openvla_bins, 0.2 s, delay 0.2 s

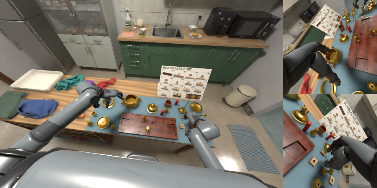R 327 193 660, 18 54 82, -5 -83 56, 32, tips 17 23 124, 26 71 124, 6 72 124, -13 40 66. L -186 55 658, 0 60 80, -79 49 -37, 96, tips 17 13 122, 29 -106 123, 6 -107 125, -18 -107 121. Base. Camera 773, 0 -60 -80

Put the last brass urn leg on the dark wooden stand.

148 133 130 126 125 143 92 128 128 128 128 128 128 128 128 128 128 128 128 128 128 128 128 128 128 255 128 128 128 128 128 128 128 128 128 128 128 128 128 128 128
